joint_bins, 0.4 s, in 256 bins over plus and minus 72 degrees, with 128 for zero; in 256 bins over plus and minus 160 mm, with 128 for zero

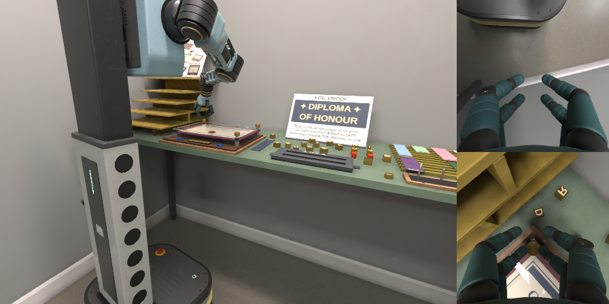R joints 64 -10 -82 54 -120 56 -84, 525 185 888, 25 40 -88, 85 -53 0, 33, tips 18 -24 131, 19 25 131, -19 17 131, -19 -17 131. L joints -15 34 -68 43 40 -12 32, -36 361 481, -19 0 -98, -98 0 19, 26, tips 18 21 131, 19 -21 131, -19 -21 131, -19 21 131. Torso joints 749. Base. Camera -436 -742 1074, 76 59 -29, 62 -79 2

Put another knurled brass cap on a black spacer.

128 134 130 133 136 131 110 75 128 128 128 128 128 128 128 128 128 128 128 128 128 128 128 128 127 128 128 59 128 128 128 128 128 128 128 128 128 128 128 128 128 128 128 128
